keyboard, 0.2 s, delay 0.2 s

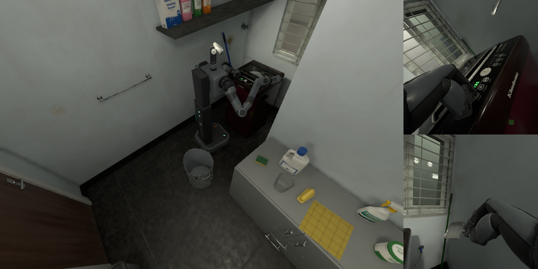R 694 967 1372, 52 68 51, 84 -51 -18, 0, tips 17 37 123, 23 45 120, 6 57 124, -14 42 56. L 386 1177 1786, 43 90 0, -90 43 1, 0, tips 24 -44 81, 24 -49 124, 6 -43 75, -13 -40 67. Base. Camera 1301, -6 79 60, 100 8 0

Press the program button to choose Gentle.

L> r8
